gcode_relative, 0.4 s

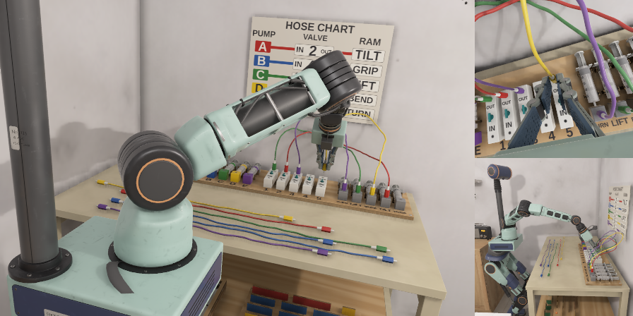R 757 -242 898, 57 0 -82, -1 -100 -1, 13. Camera -521 -281 1295, 92 24 -31, 28 -96 7

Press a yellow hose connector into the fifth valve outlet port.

G91 G1 X0.1 Y0.1 Z-5.7 A0.0 B0.0 C0.0 S0.3
